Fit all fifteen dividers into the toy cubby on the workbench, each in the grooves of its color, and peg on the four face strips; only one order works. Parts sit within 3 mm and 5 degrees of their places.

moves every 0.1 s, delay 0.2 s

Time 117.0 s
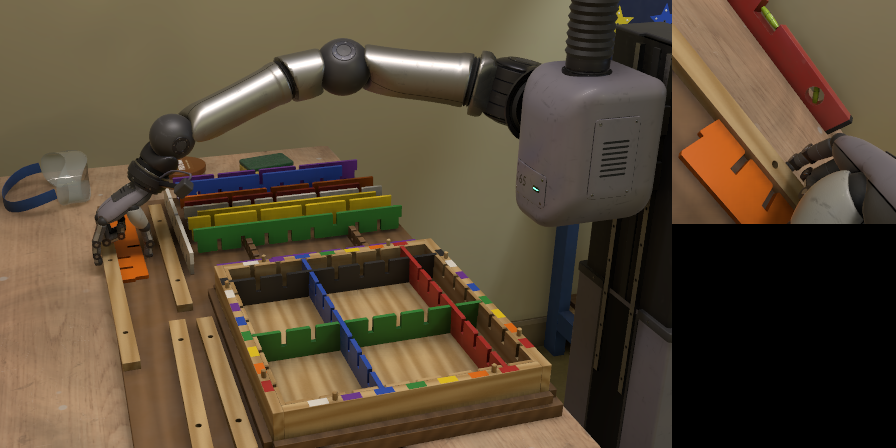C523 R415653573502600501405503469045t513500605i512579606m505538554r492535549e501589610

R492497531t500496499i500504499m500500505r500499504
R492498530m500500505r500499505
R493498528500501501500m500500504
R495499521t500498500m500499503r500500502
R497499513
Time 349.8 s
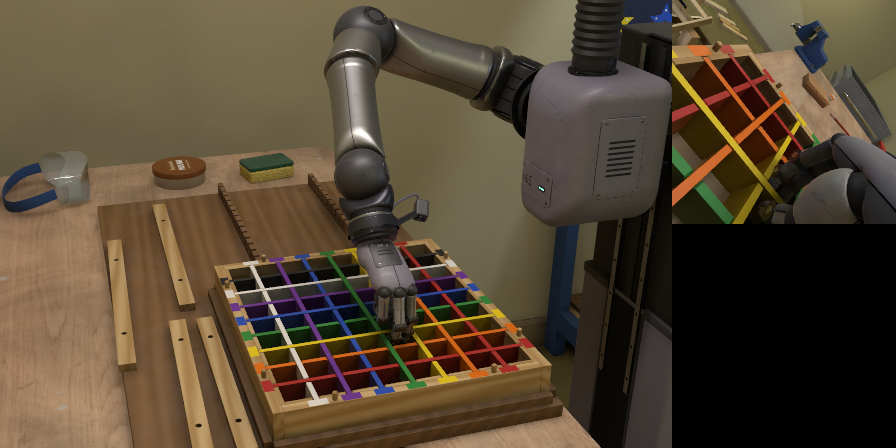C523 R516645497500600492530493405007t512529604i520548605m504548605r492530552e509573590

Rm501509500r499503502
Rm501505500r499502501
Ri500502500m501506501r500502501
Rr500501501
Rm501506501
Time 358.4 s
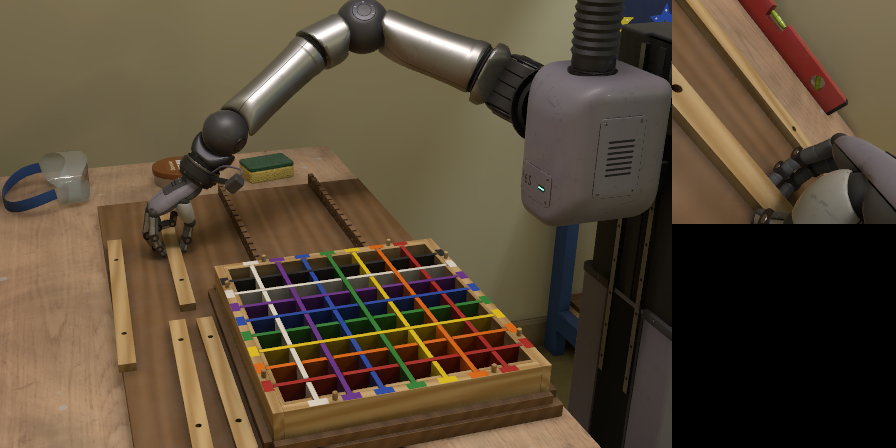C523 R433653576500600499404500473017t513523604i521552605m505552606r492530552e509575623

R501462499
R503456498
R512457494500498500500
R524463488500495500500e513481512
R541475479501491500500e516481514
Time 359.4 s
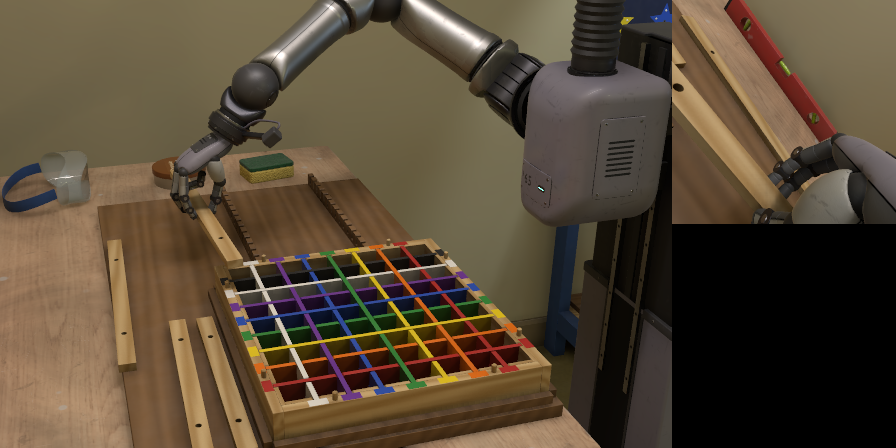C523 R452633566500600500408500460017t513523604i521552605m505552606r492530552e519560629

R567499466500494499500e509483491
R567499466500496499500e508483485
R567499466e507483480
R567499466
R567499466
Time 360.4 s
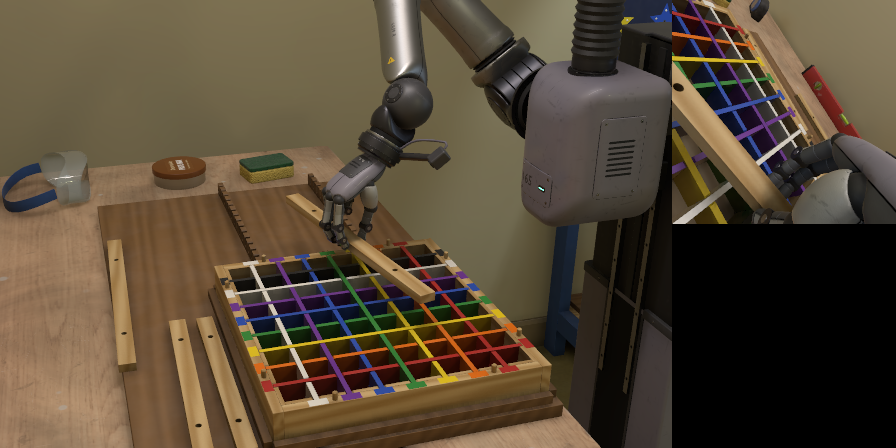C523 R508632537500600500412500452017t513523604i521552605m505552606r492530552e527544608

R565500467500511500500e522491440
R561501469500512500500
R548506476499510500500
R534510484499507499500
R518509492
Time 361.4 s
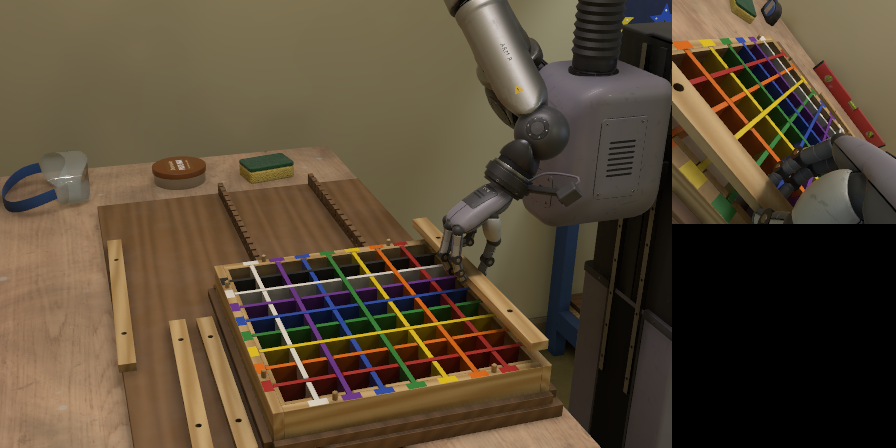C523 R542635519501600499404501471017t513523604i521552605m505552606r492530552e539541578

hold
hold
R499500501
hold
hold
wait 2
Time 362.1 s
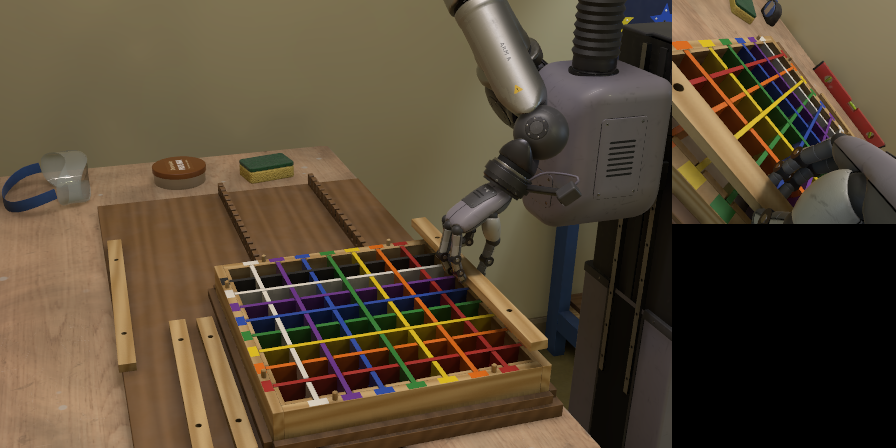C523 R541635519501600499404500471017t513523604i521552605m505552606r492530552e539541578

R504501501
R508502502501500501500
R511503503
R511504503
R508504502
R504505501
R501505500
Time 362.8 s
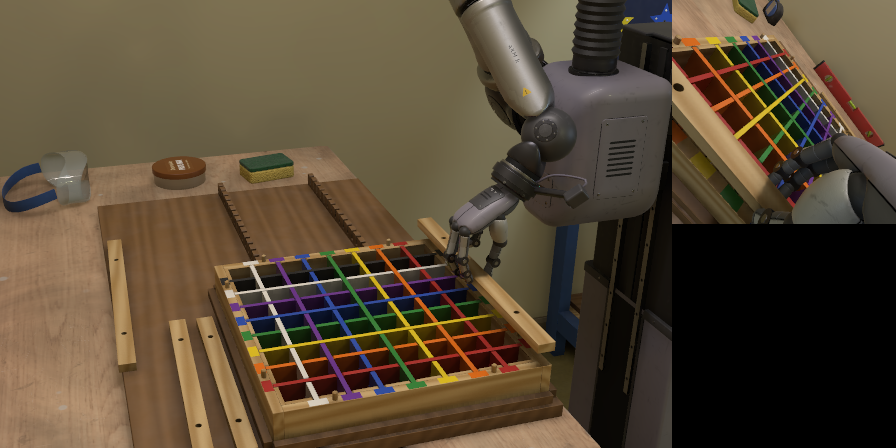C523 R545636520500600500404500471017t513523604i521552605m505552606r492530552e541541576

R500505500
R500505500500499500500
R500504500
R500504500
R500504500
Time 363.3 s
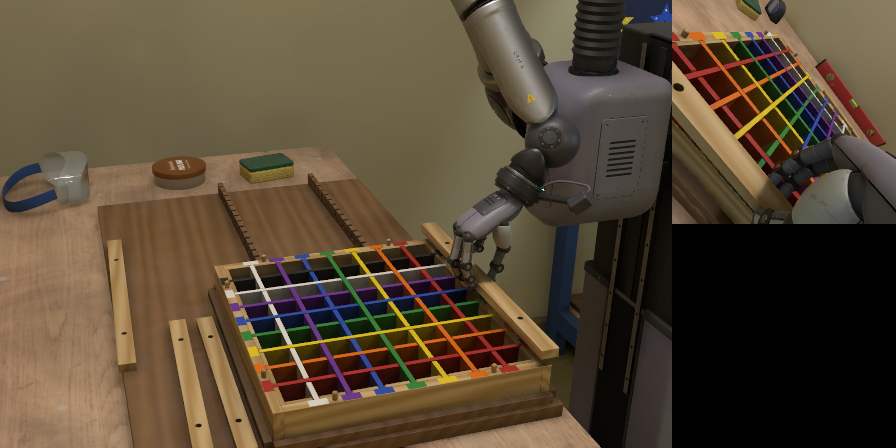C523 R545638521500600500405500470017t513523604i521552605m505552606r492530552e541542574

hold
hold
hold
hold
R501501500
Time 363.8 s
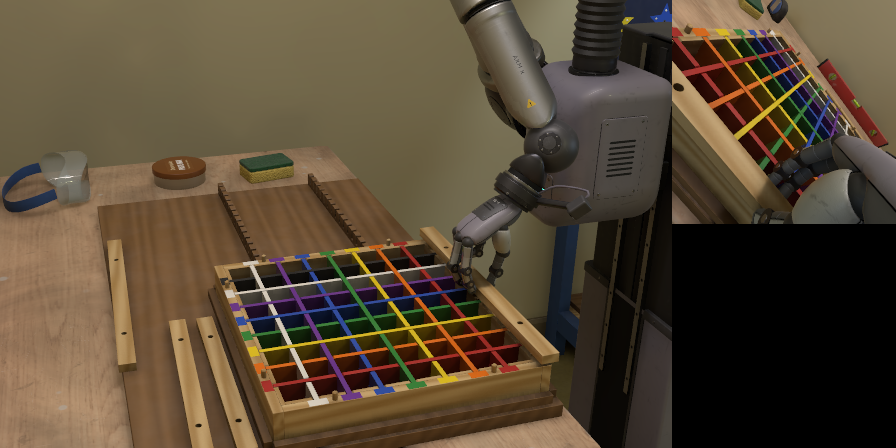C523 R545640521500600500405500470017t513523604i521552605m505552606r492530552e541542574

R501502500e497503498
R500504500
R500504500
R500503500
hold
hold
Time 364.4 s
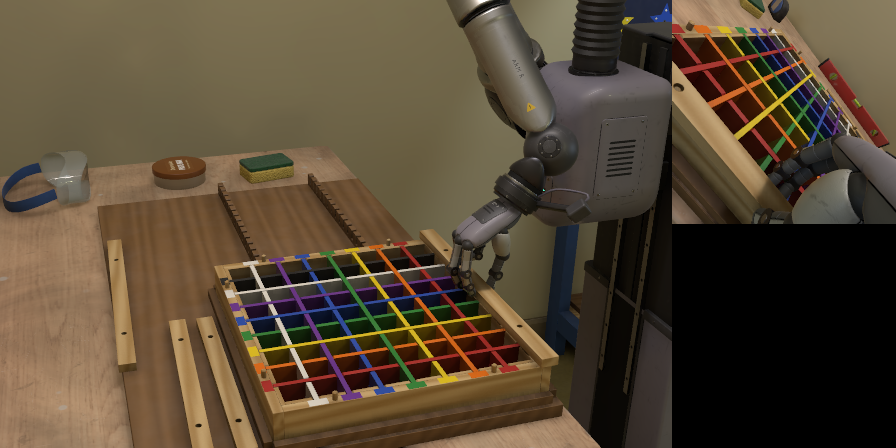C523 R545641521500600500405500470017t513523604i521552605m505552606r492530552e540543573

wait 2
Rt501510498i499495499m500494498
Rt500501500i500499500m500499500
Rt500499500i500502500m500502500
Rt500498500i500503500m500503500
Rt500497500i500504500m500504500
Rt500494500i500508500m500508500r500501501
Rt500496500r500502502
Rt500499500r500503502
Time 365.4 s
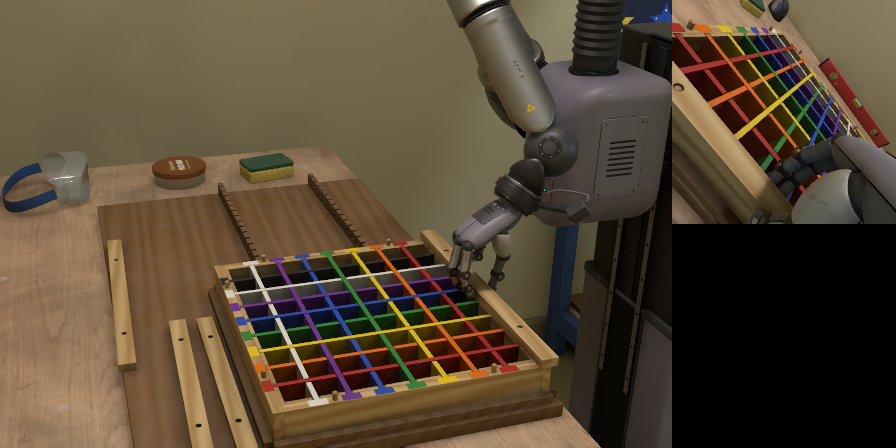C523 R545641521500600500405500470024t513519605i521556606m505556606r492530552e540543573

Ri499501500
Rr500502501
Rr500501501
hold
R500495500
R500487500
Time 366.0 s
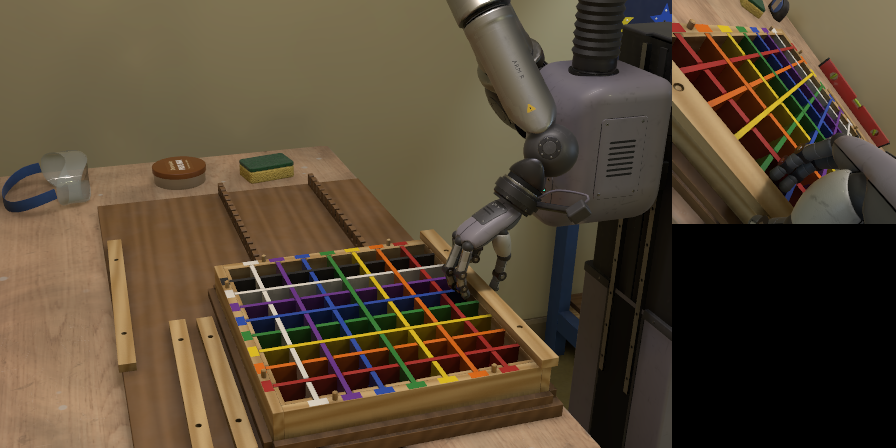C523 R545641521500600500405500470032t513517605i520561606m505562606r492534555e540543573

R501480500
R501478500
R500482500
R500489499
hold
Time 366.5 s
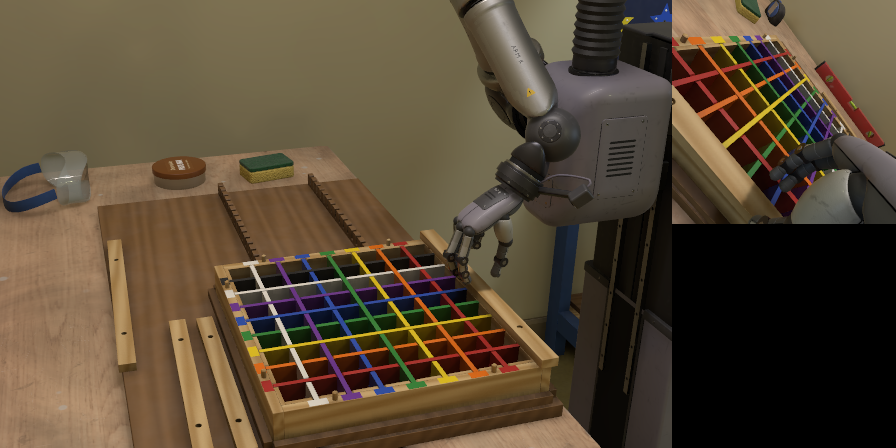C523 R545634521500600500405500470032t513517605i520561606m505562606r492534555e540540578

hold
hold
hold
B500503500
B500513500
B500526500
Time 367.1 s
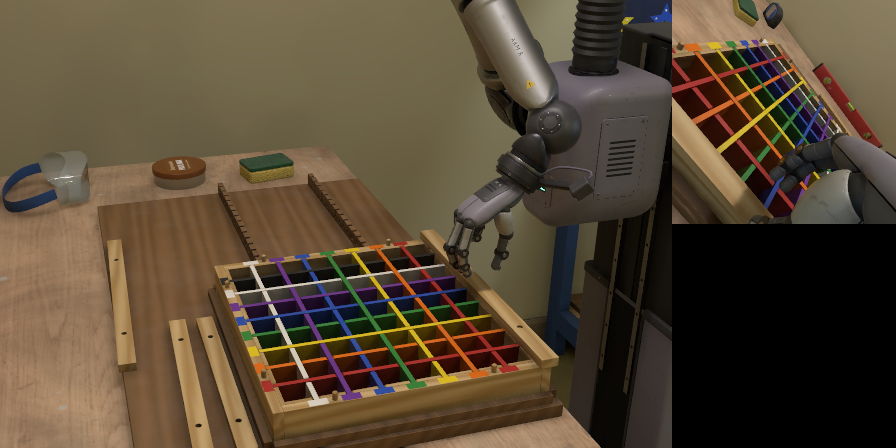C523 R545633521500600500405500470032t513517605i520561606m505562606r492534555e541540578

B500540501
B500551501
B500559501
B500563501
B500563501
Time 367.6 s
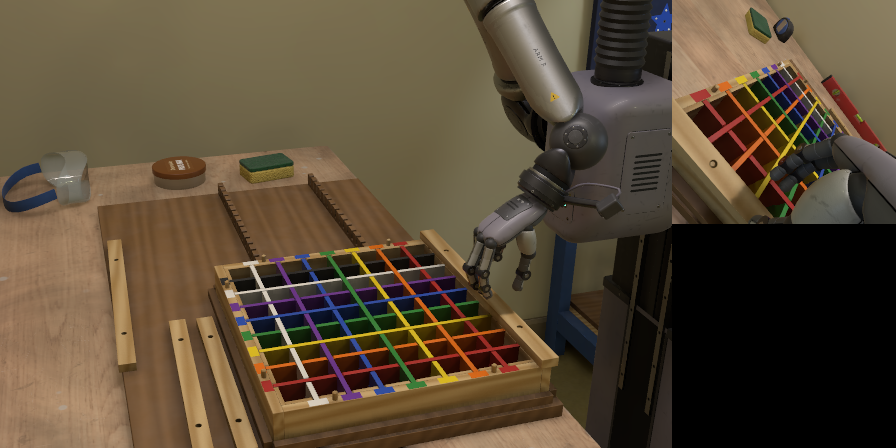C523 R552633499500600500405500470032t513517605i520561606m505562606r492534555e547540557

B500560501
B500554501
B500544501
B500532500
B500519500
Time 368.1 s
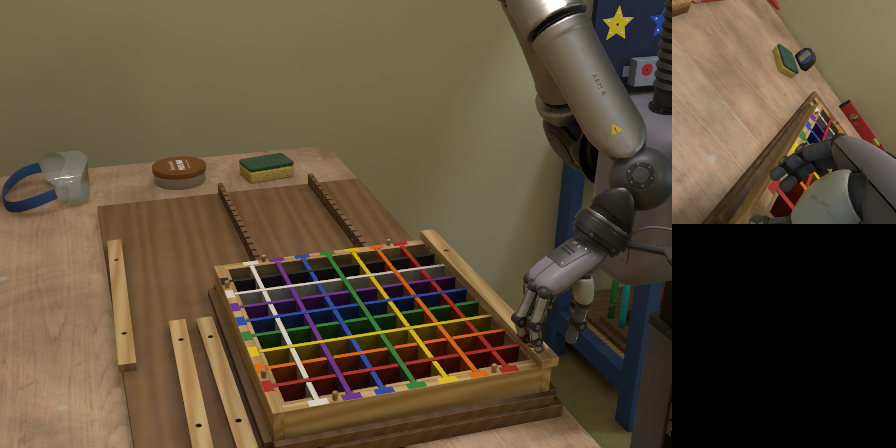C523 R560633469500600500405500469032t513517605i520561606m505562606r492534555e555540528

hold
R499499503
hold
hold
hold
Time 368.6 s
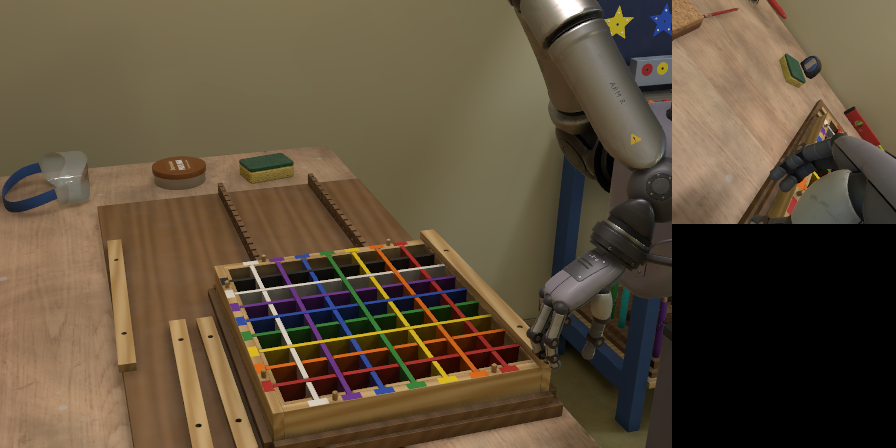C523 R561633466500600500405500469032t513517605i520561606m505562606r492534555e556540524

R489500500
R474500504
R455500507500501500500
R442500509e476506527
R433500510500501500500e473509530
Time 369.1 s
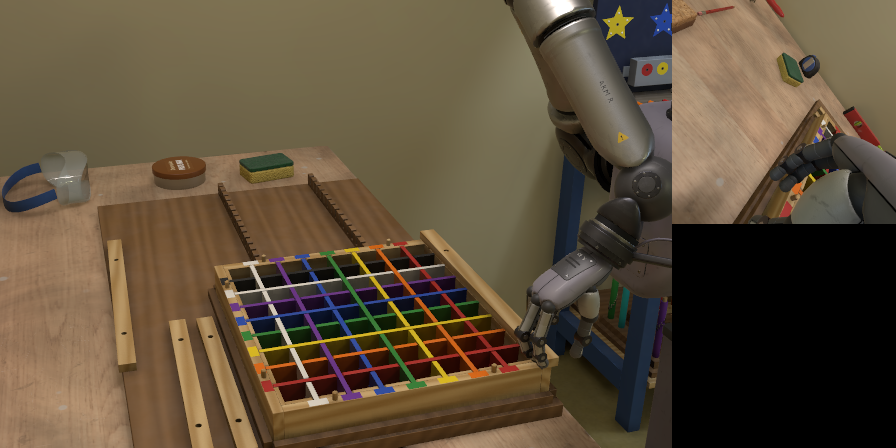C523 R554633467500600500405500470032t513517605i520561606m505562606r492534555e554540527

R429501511500501500500e473511531
R428501512e476512529
R428501511500502501500e478513526
R428500511e479515523
R428500510
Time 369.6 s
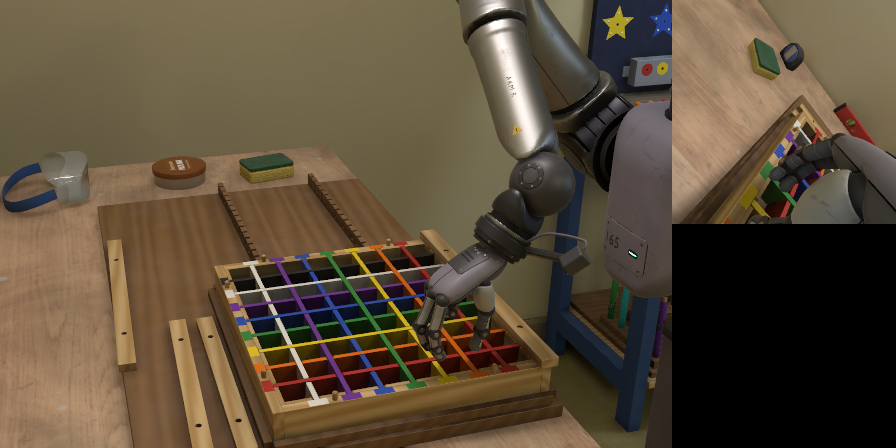C523 R525633472500600500404500471032t513517605i520561606m505562606r492534555e543545540

R428500511500501500500
R428500511500502500500
R428501511e481521510
R429501510e481524507
R429500510500501501500e480527504
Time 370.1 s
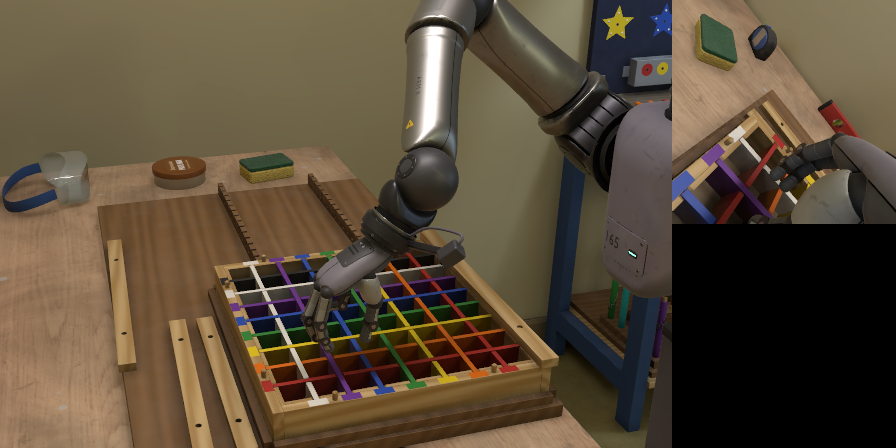C523 R494634477501600500404501473032t513517605i520561606m505562606r492534555e535552546

R429500511500501501500e481528500
R430500510e481530496
R434501510500501501500e482532493
R447504508500501501500
R462507506
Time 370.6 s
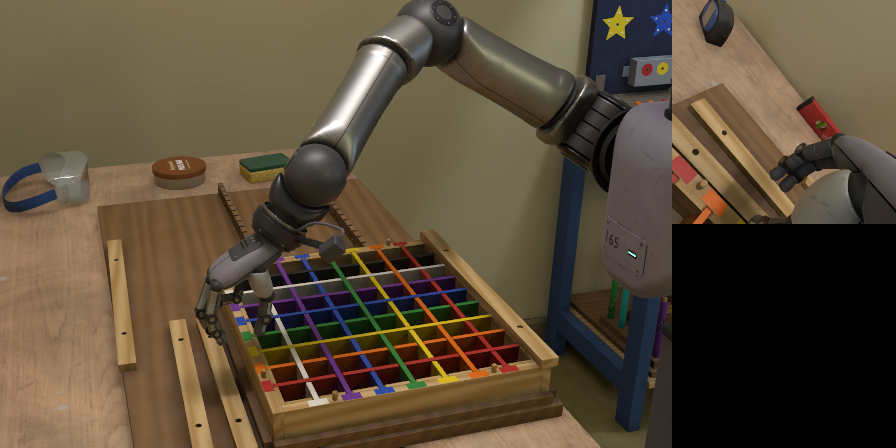C523 R464634482501600500403501475032t513517605i520561606m505562606r492534555e526565547

R480506503
hold
hold
hold
hold
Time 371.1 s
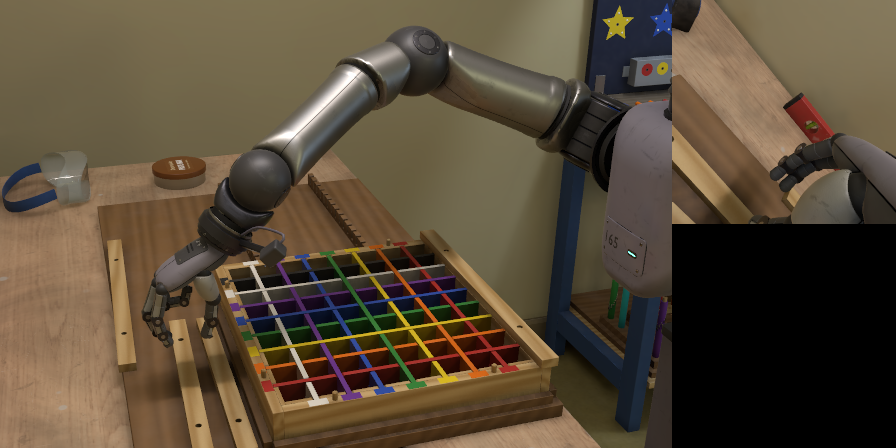C523 R454637484500600500403500475032t513517605i520561606m505562606r492534555e524571544

hold
R502498499
hold
R502498499
R502499499
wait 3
R500508499
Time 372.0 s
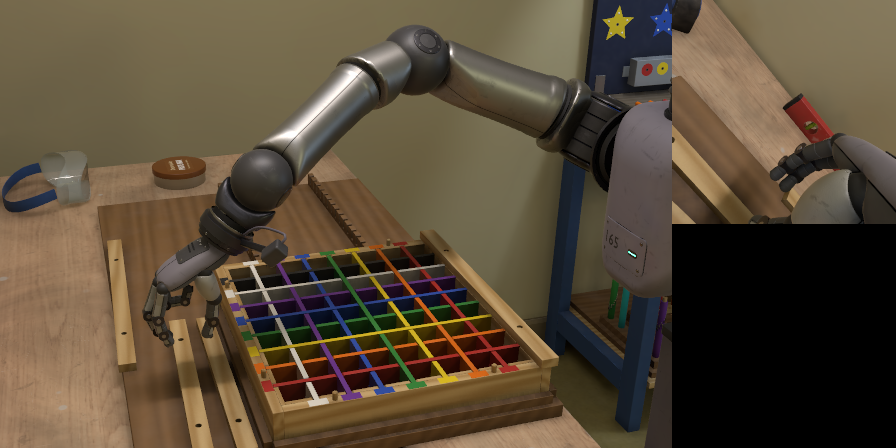C523 R454636483500600500403500475032t513517605i520561606m505562606r492534555e524571544

R499517499
R499525499
R498527500
R498527500
R499525500
R500521499
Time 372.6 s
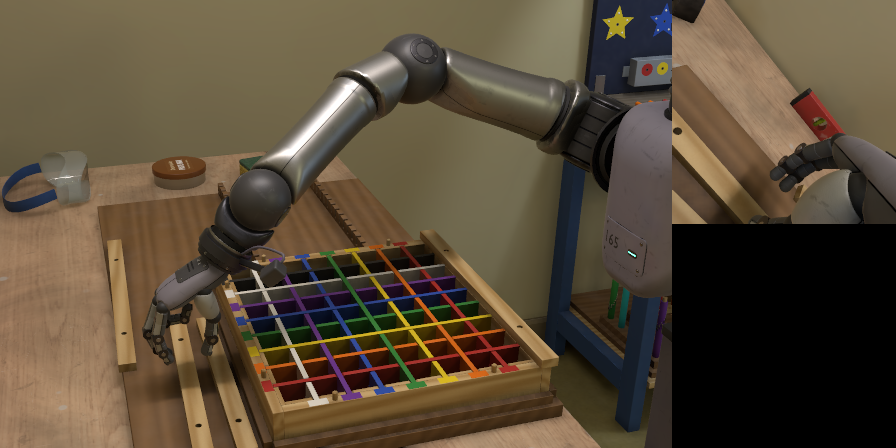C523 R453645483500600500403500475032t513517605i520561606m505562606r492534555e522575542

R501516499
R501510499
hold
hold
hold
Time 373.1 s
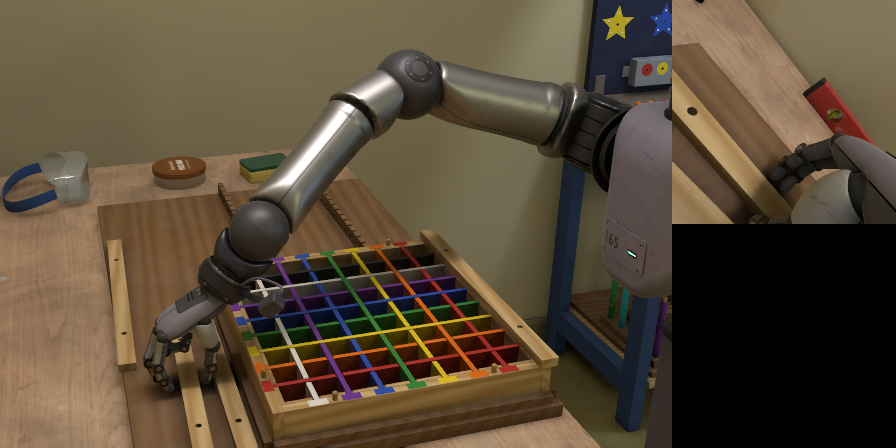C523 R453653483500600500403500475032t513517605i520561606m505562606r492534555e521578540

hold
hold
R501500501m501500500
Rm501500499
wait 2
Rt500505500i500495500m499496501
Ri500494500
Rt500505500i500493500m500495500
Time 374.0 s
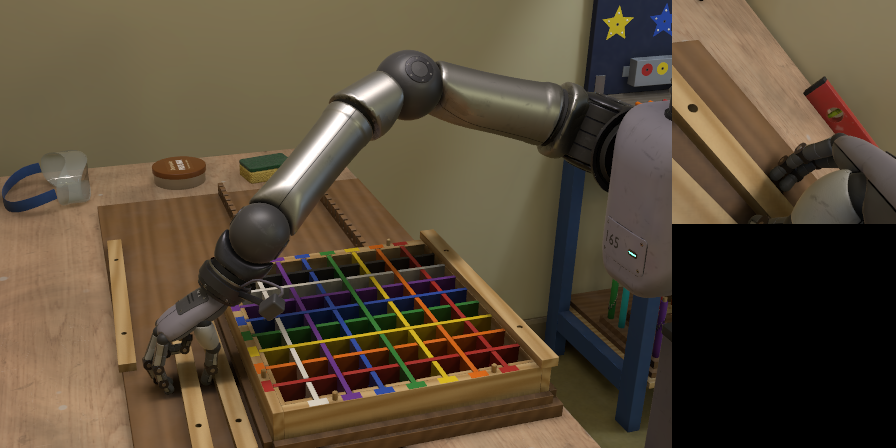C523 R453653483500600500403500475031t513518605i520561606m506561605r492534555e521578541

Rt500505500i500493500m500494500
Rt500505500i500493500m500494500
Rt500502500i500492499m500495500
Rt500505499i499496499m500498499
Rt501513496i499494497m500496497r500500498
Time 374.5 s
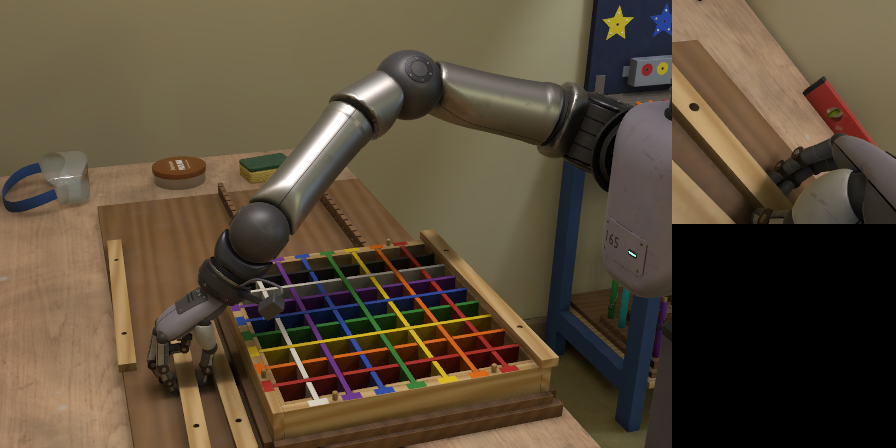C523 R452652484500600500403500475019t513522605i520553606m505554606r492534555e521578541

Rt502521493i498491496m499493496
Rt502521492i498490496m499492496r500500497
Ri498488497m499491497
Rt502520493m500490496r500500498
Rr500500498
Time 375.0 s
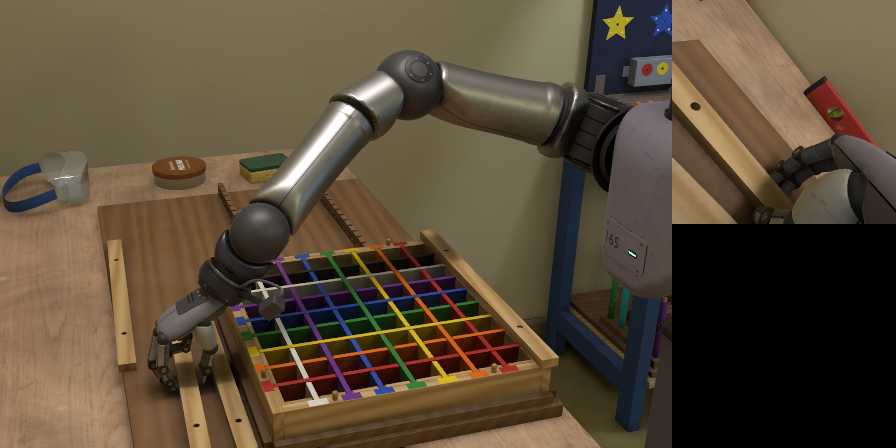C523 R453653483500600500403500475017t513524604i520553605m505554605r492534552e521578541

Rm500491496r500500498
hold
Rr500500498
hold
Ri499493497r500498501
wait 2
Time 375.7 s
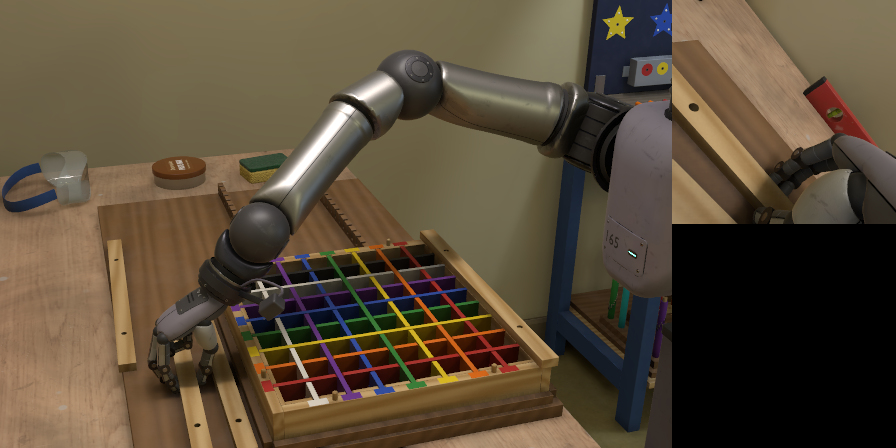C523 R453653483500600500403500475017t513524604i520553606m505553605r492533549e521578541

Ri499492498r500498502
hold
Ri499493498
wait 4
R500488499e500498504
R500476499e502492507
R500462500e504485508
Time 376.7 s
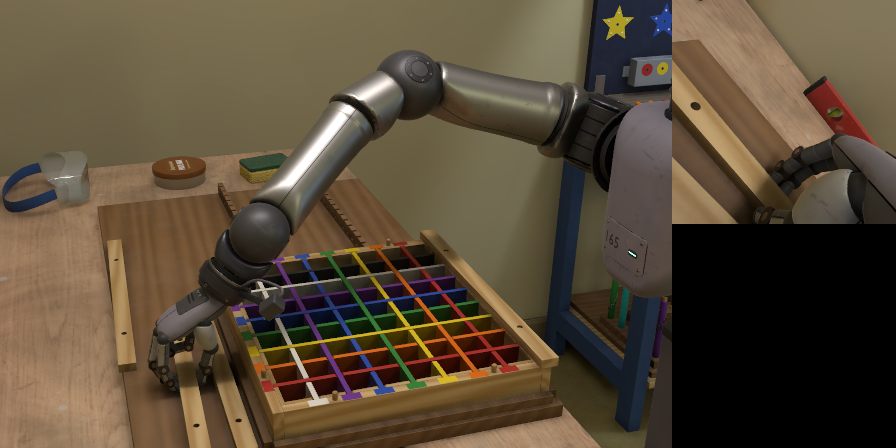C523 R453653483500600500403500475017t513524604i520554606m505554605r492530552e521578541

R503456499e505482508
R510457497500495500500
R519463495500489500500
R532475491500479500500
R543486488500472500500
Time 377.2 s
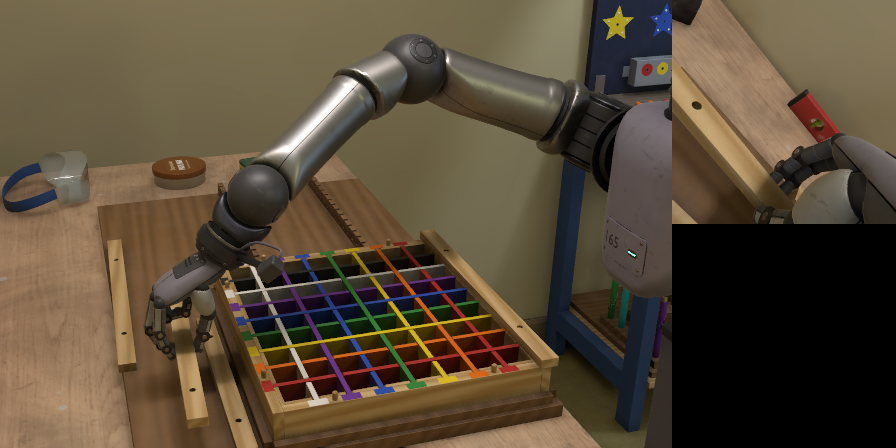C523 R454638483500600500404500473017t513525604i520554606m505554605r492530552e524571545

R551494485500466500500
R555498484500464500500e502500528
R556499484500463500500
R556499484500463500500
R555498484500463500500
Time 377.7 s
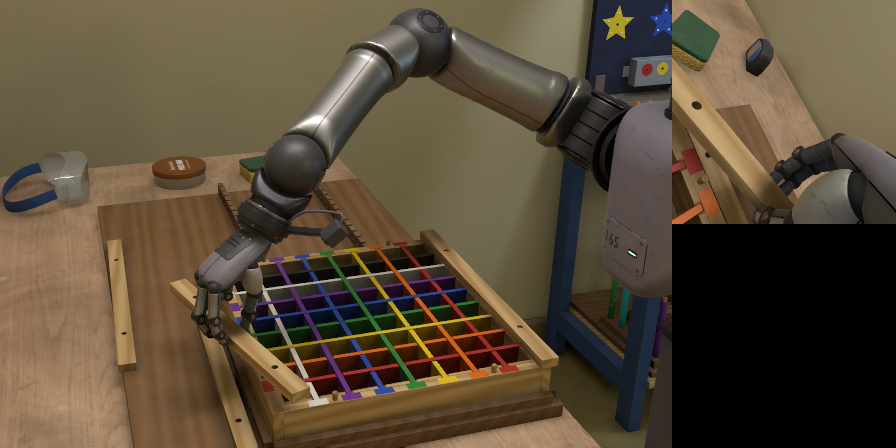C523 R472633477499600500424500435017t513525604i520554606m505554605r492530552e525567556

R555498484499464499500
R555498484499464499500
R555499484500464499500e494518506
R555499484500463500500
R555499484500463500500
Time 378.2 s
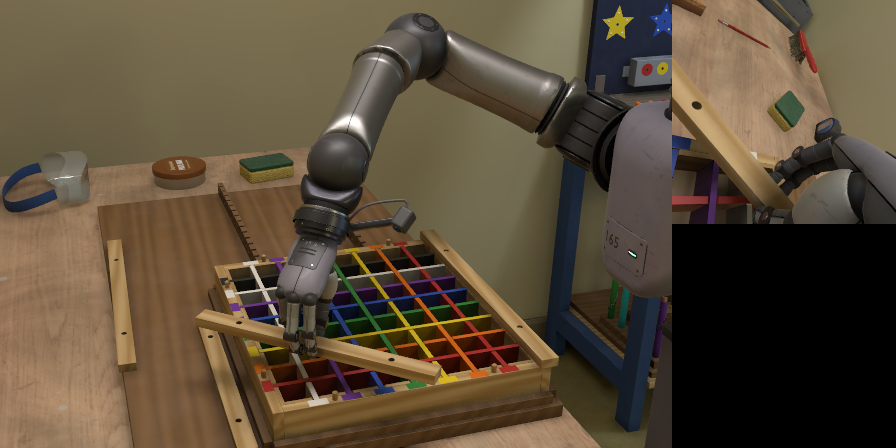C523 R495632471500600499468499405017t513525604i520554606m505554605r492530552e525572562

R552500485500465500500
R547501487500469500500
R536505490500476500500
R524509493500484500500
R513508496500491499500
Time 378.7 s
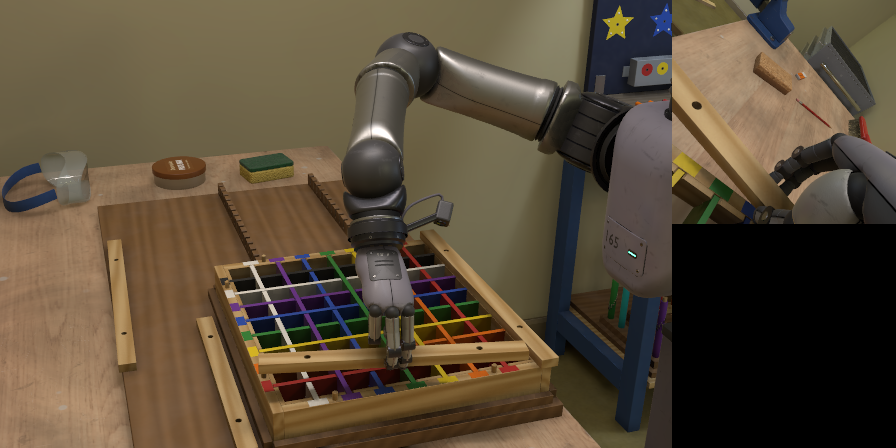C523 R517633464500600500518500402017t513525604i520554606m505554605r492530552e522578559

R506505498
hold
hold
hold
R499500503
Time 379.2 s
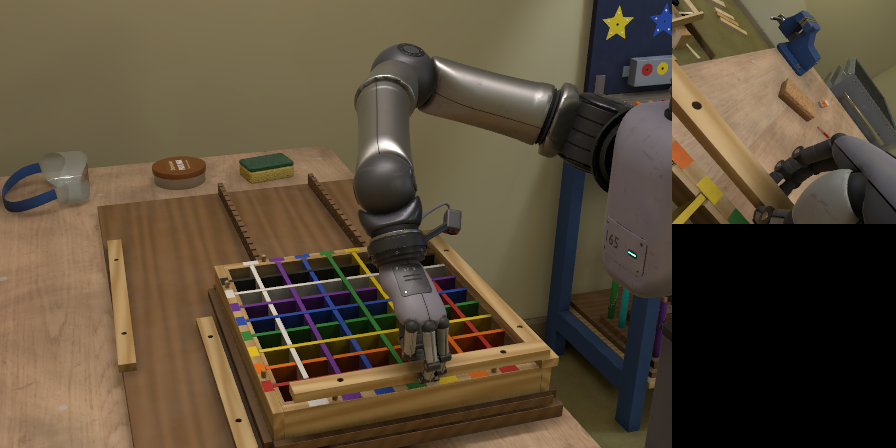C523 R521635463500600499529499404017t513525604i520554606m505554605r492530552e521580557

R498502507
R497503510499500499500
R497503510
R498503507
R500504503
R501505501e499505501
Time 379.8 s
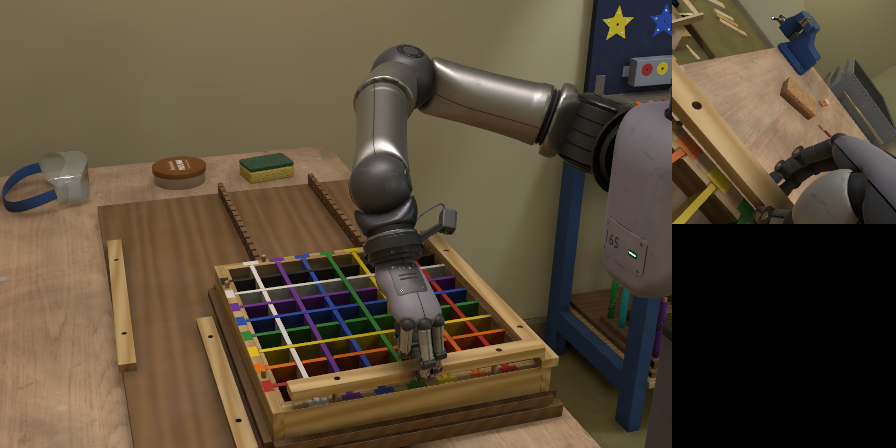C523 R520636466501600498529498404017t513525604i520554606m505554605r492530552e521581561

R501504500e499505500
R500504499e499504499
R499503499500500501500e499504499
R499503499e499503498
R500503499500500502500
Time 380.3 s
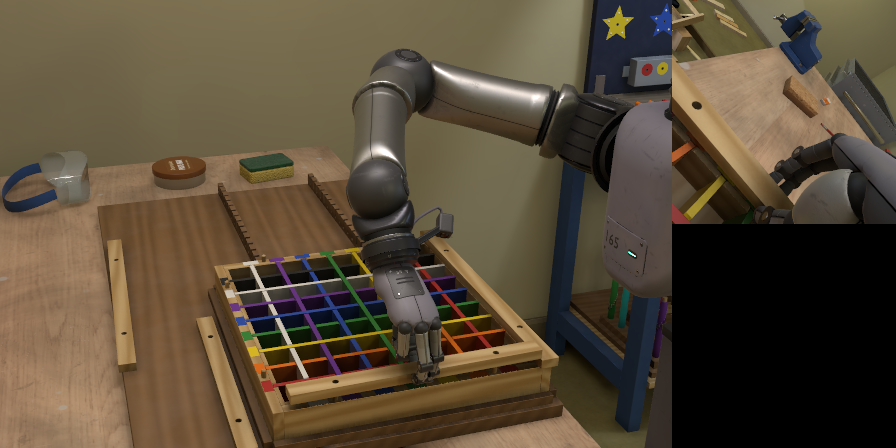C523 R520638467501600498529498404017t513525604i520554606m505554605r492530552e521583561

hold
R501502500
hold
hold
R500500499
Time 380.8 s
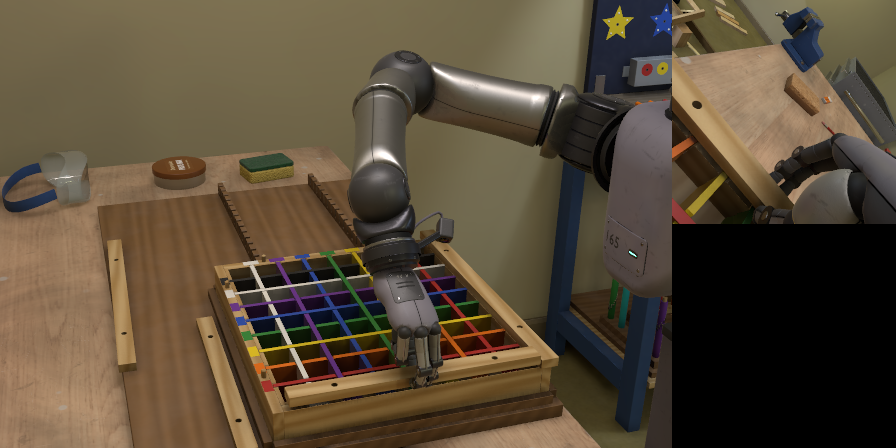C523 R519639467500600498529499404017t513525604i520554606m505554605r492530552e521583561

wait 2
R501501499r500499501
R501503499i499493498
R501504500
R501504500
R501503500
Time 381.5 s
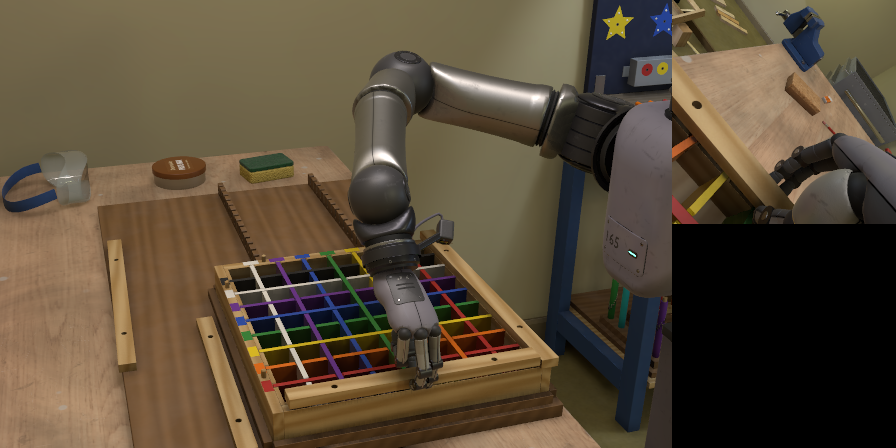C523 R519640467500600498529499404017t513525604i520554606m505554605r492529553e521583561

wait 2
Rt501515495i499495498m500493497
Rt500505499i500498500m500497499
Rt500499500i500501500m500501500
Rt500498500i500502500m500502500
Rt500497500i500503500m500503500
Rt500496500i500504500m500504500
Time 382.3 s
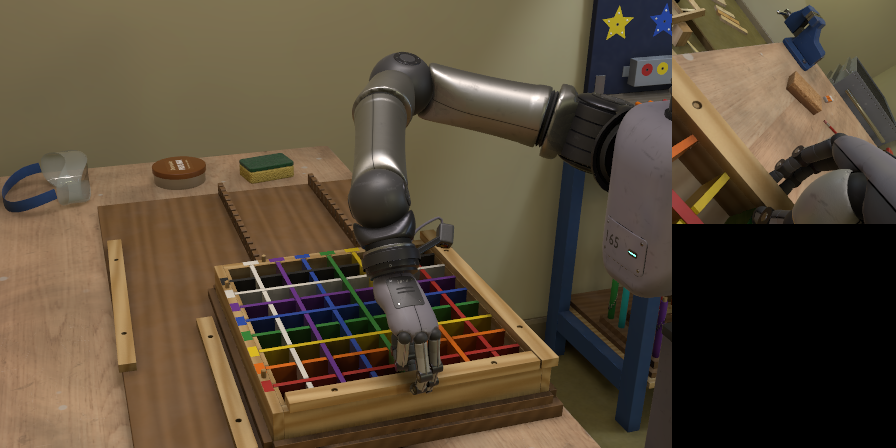C523 R519641467499600498529499404020t513523604i520556606m506556605r492529553e521583561

Rt500493500i500505500m500505500r500502501
Rt500492501r500503502
Rt500493501r500503502
Rt499494501r500503501
Rt499495500r500502501
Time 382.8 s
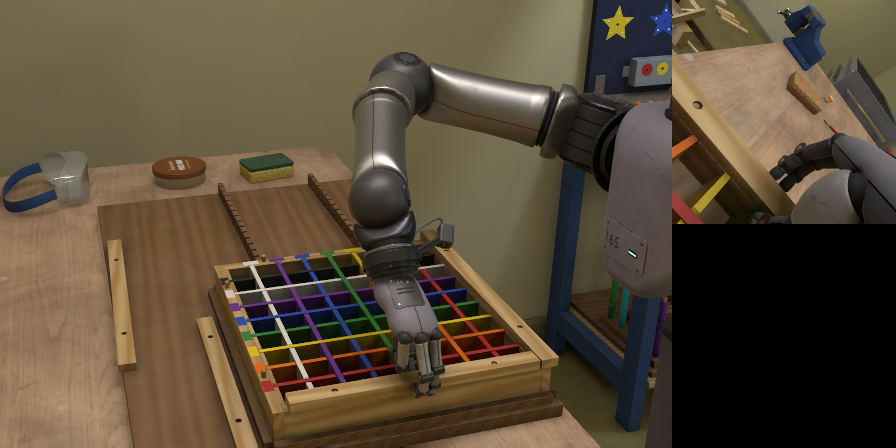C523 R520641467499600498529499404032t513517605i520562606m506562605r492532555e521583561

hold
R501499499t500498500
R499489500500501500500
R495479501500504500500t500501500
R484477505500514500500t500503500
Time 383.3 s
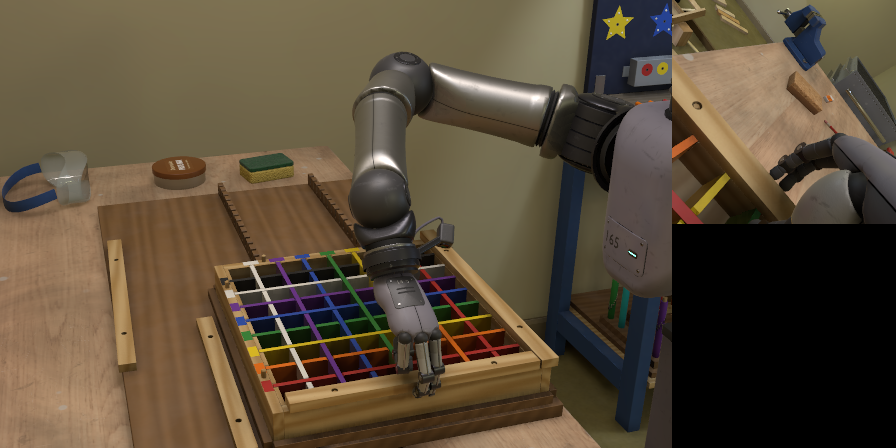C523 R520641467500600499529499404036t512513605i520562606m506562605r492534556e521583561

R472483509500523500500
R462491512500531500500t500503500
R457496513500535500500e508483510
R455498514500537500500e508482506
R455499514500538500500e507482502
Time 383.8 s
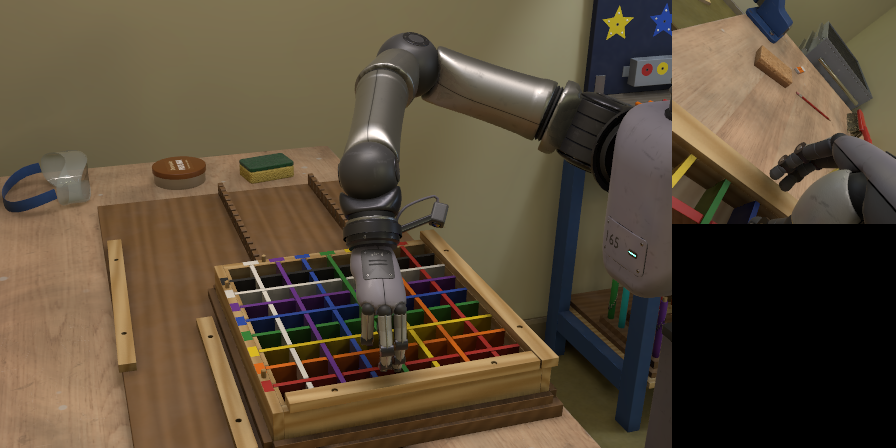C523 R508634471500600499497499400033t513517605i520562606m506562605r492534556e524576565

R455499514500538500500e507480497
R455499514501538500500e506481492
R455499514501538500500e505483488
R455499514500538500500
R455499514500537500500
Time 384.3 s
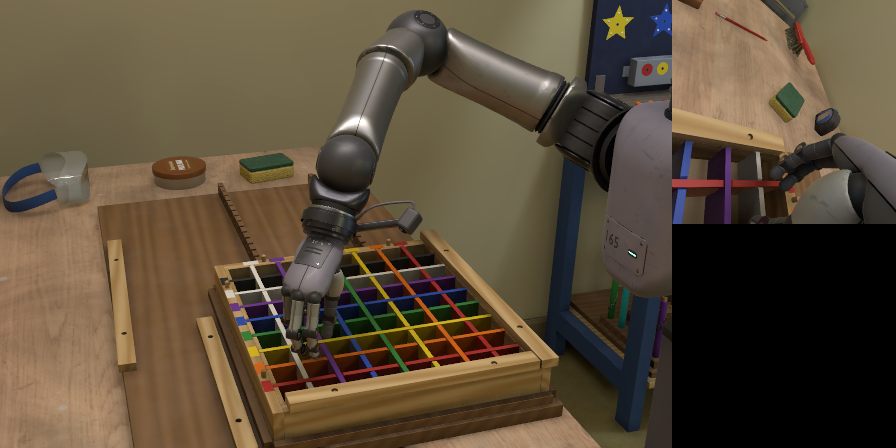C523 R488634477500600500444500417032t513517605i520562606m506562605r492534556e526568564

R455499514500537501500
R456499513500536501500
R460501512500533501500e497500477
R469504509500526500500e496505481
R479507506500518500500e496506486
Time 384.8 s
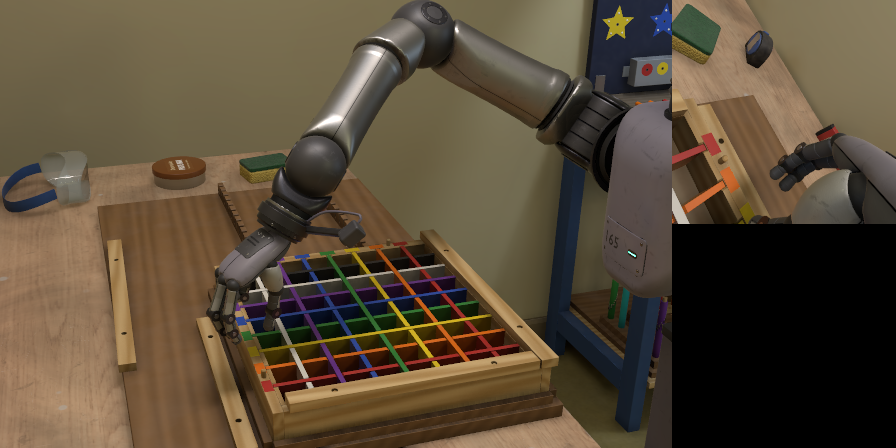C523 R469634484500600500410500457032t513517605i520562606m506562605r492534556e527565555

R489505503500510500500e497504491
Re499502496
R500500500
hold
hold
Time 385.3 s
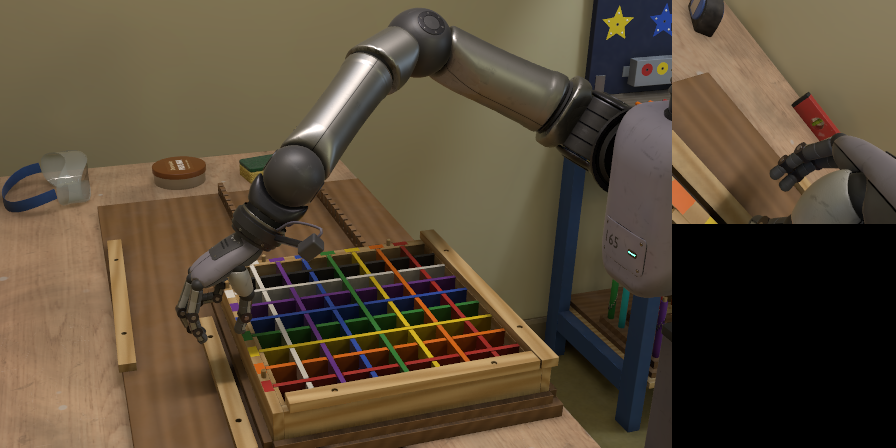C523 R463636486500600500404500472032t513517605i520562606m506562605r492534556e526567551

hold
R501499499501495500500t500505500i500493500m500495500
R501499499501489499500
R501499500501480497500t500505500i500493500m500495500
R500499501502474496500t500505500i500493500m500495500
R500500501503469496500t500505500i500493500m500495500
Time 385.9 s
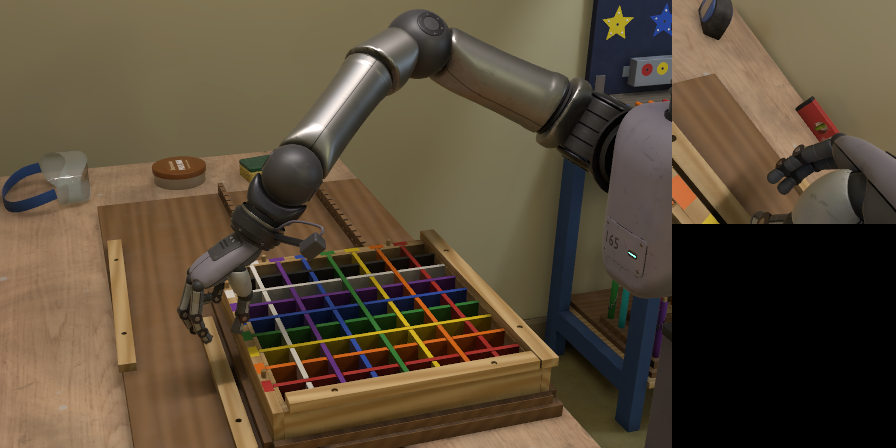C523 R463636485501600501407502462022t513521605i520555606m506557605r492534556e525568553

R500499500503466496500t500504500i500494500m500495500
R501499500503465496500t500505500m500495500
R501499500504465497500t500505500m500495500
R501499500504465497500t500503499i499498499m500498499e492526496
R501499499505465498500t501509497i499495498m499495498r500500498
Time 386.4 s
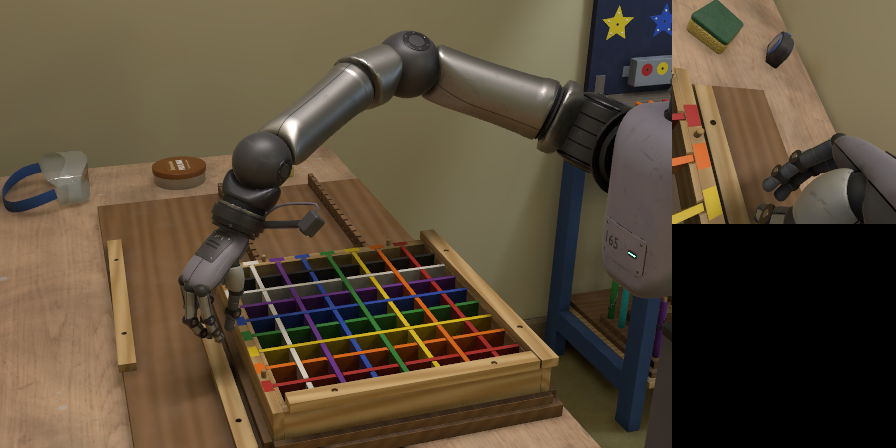C523 R463636486506600507435509424008t513528605i520548606m506550606r492534556e522577557

R501499499505465498500t500501500i500500499m500499500r500500499
R501499500505465499500r500500501
R502499500505464499500i500503501r500500501
R502500500505465499500
R502499499505466500500
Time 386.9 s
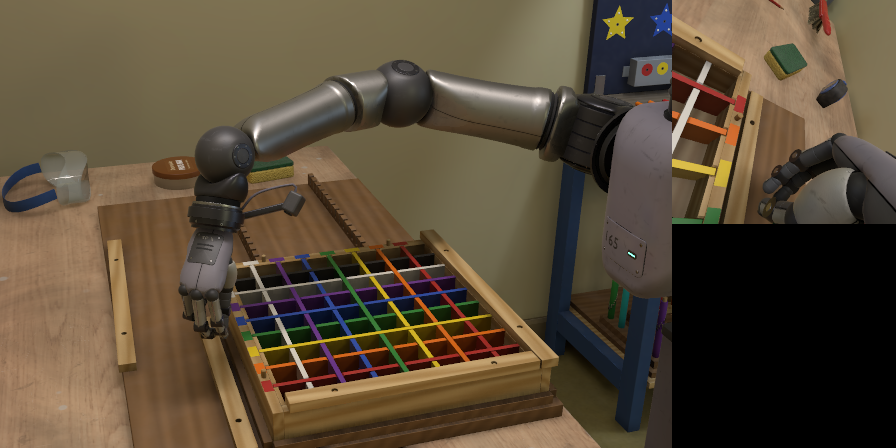C523 R463636487503599517481517403004t513531604i520547605m506547605r492534556e519585551

R502499499505468501500
R502499499504474501500
R502499500503481501500
R502499500502489501500
hold
